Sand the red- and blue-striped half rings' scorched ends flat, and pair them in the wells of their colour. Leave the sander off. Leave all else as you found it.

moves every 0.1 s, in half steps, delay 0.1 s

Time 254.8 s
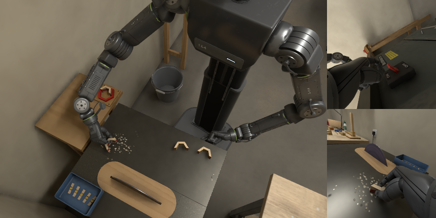C560 R434734346550586497502495400000t513530604i513547605m505538555r492535548l482535544e449669425 L548761346434526430572500431000t528435579i524408602m504467553r492469549l481469546e637687363

hold
hold
Rt500503499i500497499
Rt500501500i500499500
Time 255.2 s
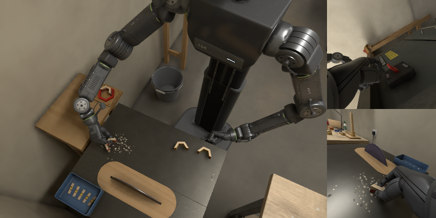C560 R434734346550587497502495400000t513530604i513547605m505538555r492535548l482535544e449669425 L548761346434526430572500431000t528435579i524408602m504467553r492469549l481469546e637687363

Rt500499500i500501500
Rt500498500i500501500
Rt500497500i500502500
Rt500497500i499503500
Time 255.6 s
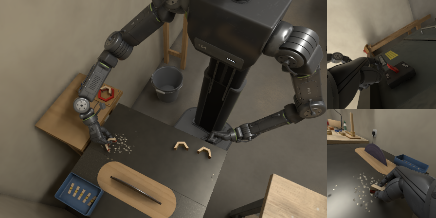C560 R434734346550587497502495400003t512528605i513549606m505538555r492535548l482535544e449669425 L548761346434526430572500431000t528435579i524408602m504467553r492469549l481469546e637687363

Rt500496500i499506500m500500502r500500502l500499502
Rr500500503l500499503
Rm500498504r500499503l500500503
Rm500499504r500500502l500500503
